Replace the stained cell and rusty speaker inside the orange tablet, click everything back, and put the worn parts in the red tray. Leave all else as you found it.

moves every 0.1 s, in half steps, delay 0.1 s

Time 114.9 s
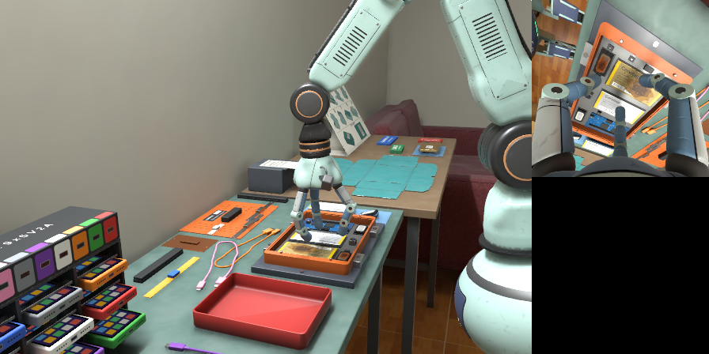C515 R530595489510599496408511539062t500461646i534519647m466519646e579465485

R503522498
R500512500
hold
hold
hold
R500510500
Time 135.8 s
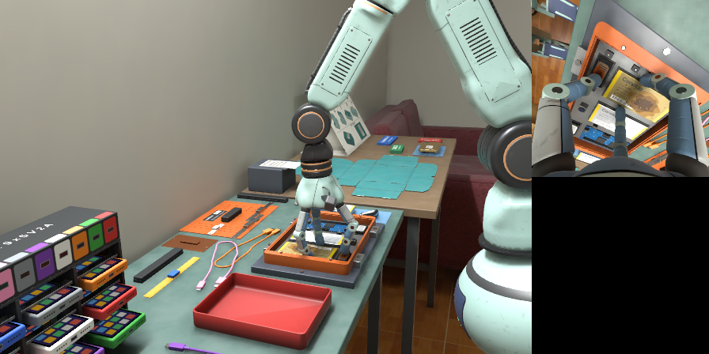C515 R530602489510599496408511538063t500461647i534520647m466520647e573468486

Rt500504499i495497499m505497499
Rt500513496i483490494m517490494
R500502500t500506498i490494497m510494497
Ri492496498m508496498
Rt500500501i491497498m510497498
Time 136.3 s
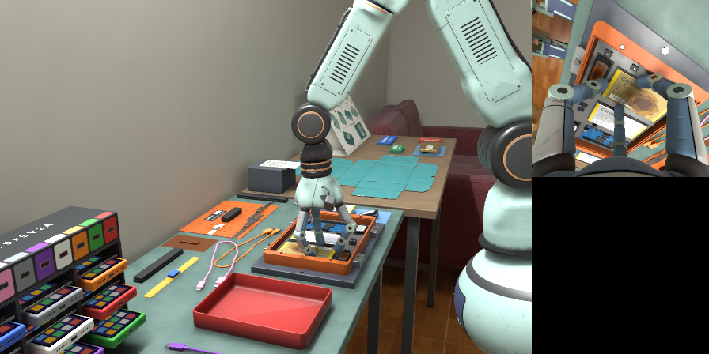C515 R530602489510599496408510538049t500472645i531516646m469516646e573468486

Rt500502500i490496498m511496498
Ri489495497m512495497
Rt500503499i487495497m513495497
Rt500503499i486494496m514494496
Rt500503499i485494496m515494496
Rt500503499i484493495m516493495
Rt500503499i483493494m518493494
Rt500503499i482492494m519492494
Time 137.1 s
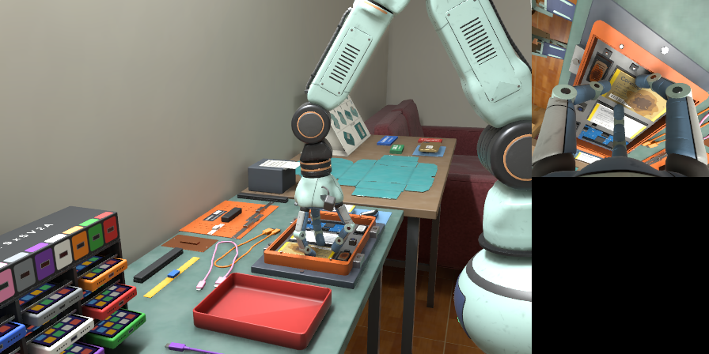C515 R530602489509599496408510538045t500477643i530515646m469515646e573468486

Rt500503499i481492493m520492493
Rt500503499i480491493m521491493
Ri479491492m522491492
Rt500502499i478490491m523490491
Rt500503499i477490491m524490491
Rt500503499i476490490m525490490
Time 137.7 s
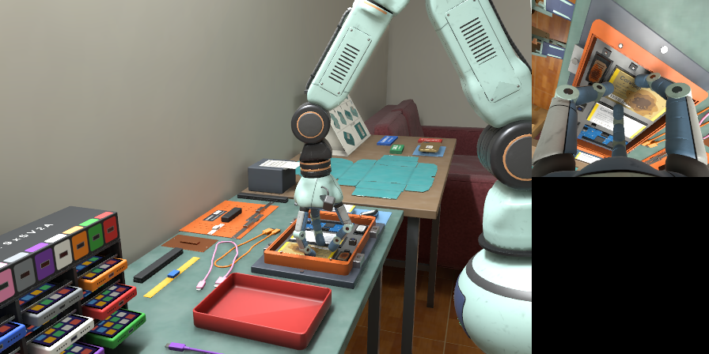C515 R529602489509600497408510538041t500482641i531514646m469514646e573468486

Ri475489489m526489489
Rt500502499i474489489m527489489
Rt500502499i473488488m528488488
Rt500503498i472488487m529488487
Ri471488486m530488486
Rt500502499i470487486m531487486
Rt500502499i469487485m532487485
Rt500502499i468486484m533486484
Rt500502499i467486483m534486483
Rt500502499i466486482m535486482
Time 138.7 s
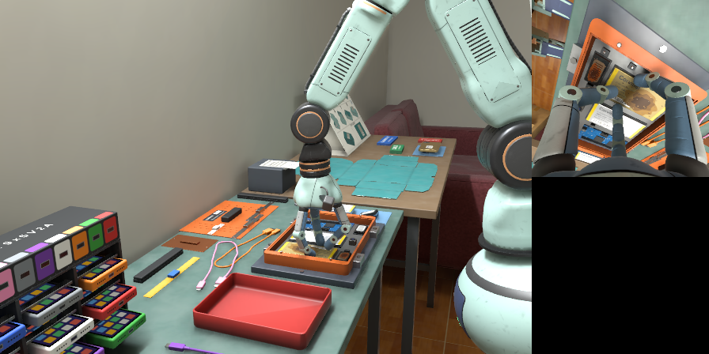C515 R529602490509600497408510538036t500489638i530512646m469512646e573468486

Rt500502499i465486481m536486481
Rt500502499i464485481m536485481
Rt500502499i464485480m537485480
Rt500502499i463484479m538484479
Rt500502499i462484478m539484478
Ri463485478
Rt500499500i464486480m537486480
R509502496t500498502i465487482m536487482
R508504497t500497502i467487483m534487483
R504504499i467488483
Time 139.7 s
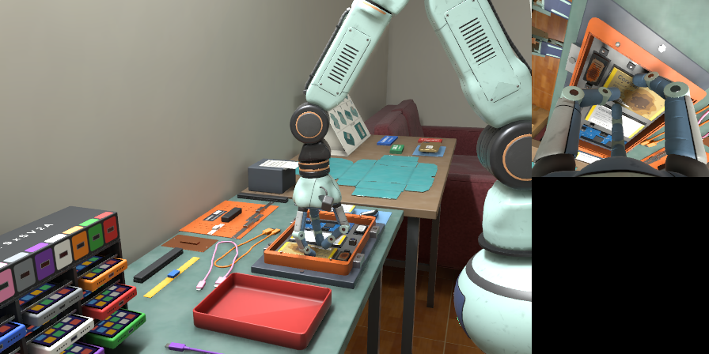C515 R528602490509600497408509538034t500490638i530510646m469510646e573468486

R503504501i468489484m533489484
R502504499t500498501i469490485m532490485
R502504499t500498501i470491486m531491486
R503504498502500506500t500497501i471492487m530492487
R506506498506500515500t500497501i472494488m529494488
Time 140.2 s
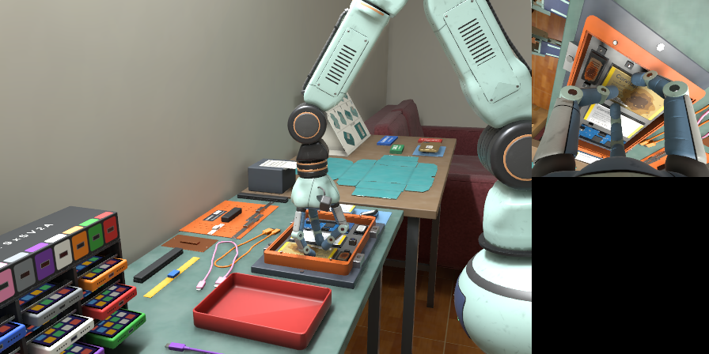C515 R528603490507600497408508538035t500488639i530507645m469507645e573468486

R508506497508500519500i473495489m528495489
R506506498507500517500t500501500i471493487m530493487
R503506498504500509500t500511493i459487475m542487475
R502506499t500517489i453484466m548484466
R500504500i453484465m548484465
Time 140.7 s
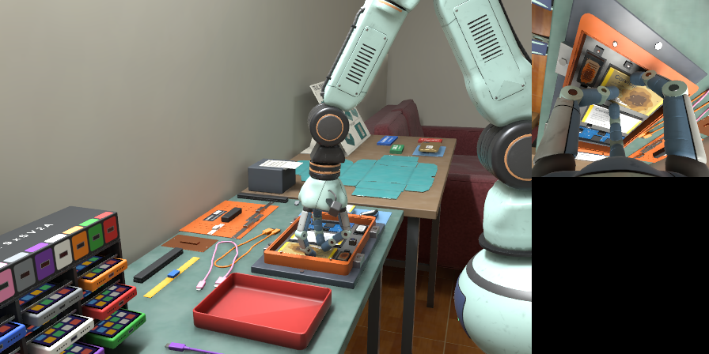C515 R527603490495600503408494538026t500499631i530503644m468504645e577466485

R503504501t500504498
R504504499t500498503
Ri453489466m549489466
R504504499
Rt500474513i490510503m512510503
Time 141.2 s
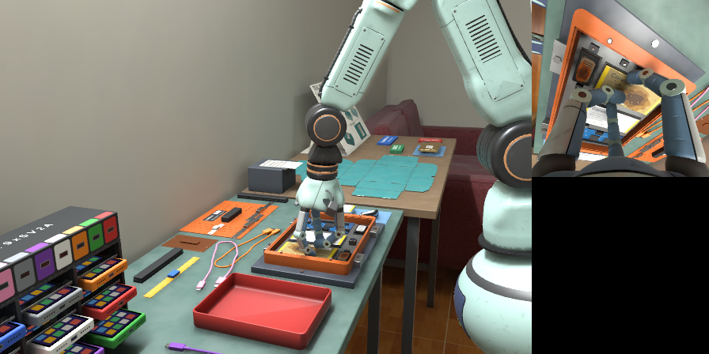C515 R526603491495600503408494538026t500499633i530501644m469501644e576467485

R504504499t500480513i486510503m516510503
Ri484511503m517511503
R497504499t500501503i487510499m514509499
R496502501t500510498i478501492m522501492
R494500502t500516493i470495486m530495486
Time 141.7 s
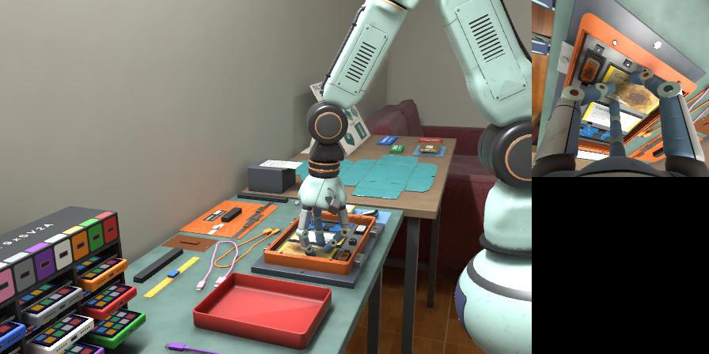C515 R528602490496600502407496538035t500486645i530507648m470506648e577466485

R494496502t500511495i475496489m526496489
R497494502t500487505i488503499m513503499
R497490502i486504499m515504498
R497490502t500486505i484504498m517505498
R496492501i482504497m519504496
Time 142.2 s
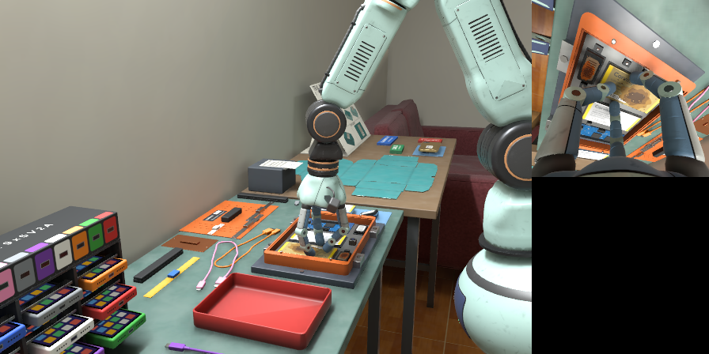C515 R527601490496600502408495538029t500480647i523508648m478509647e578466485

R500494500i492503498m508503498
R500496500i501501500m499501500
R500498500i504500501m496500501
R500498500m496500501
hold
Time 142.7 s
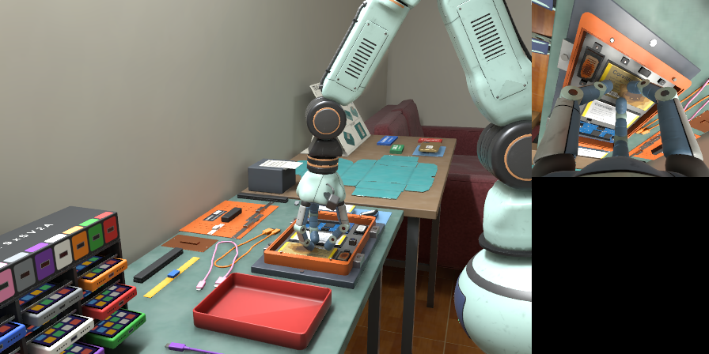C515 R527600490496600502408495538025t500479647i517510646m483511646e579465484

R500498500
R500498500
Rt500494500i506503500m494503500
R500504500t500482500i516509500m484509500
R500510500t500483500i516509500m484509500
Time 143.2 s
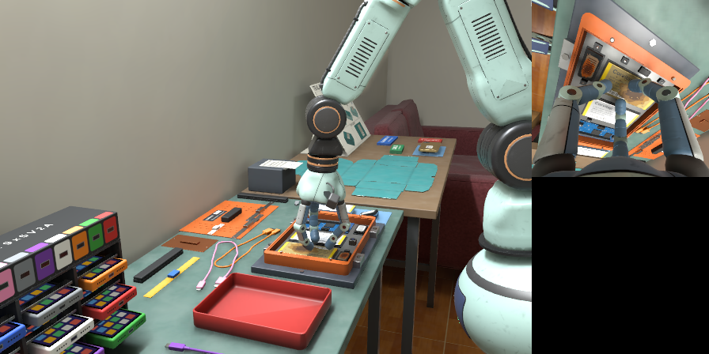C515 R527600490496600502408495538047t500467647i527515647m473516646e579465484

R500512500m489506500
R500506500499500498500
R503500501496500491500
R503498501494500485500t500499500
R502498499494500485500
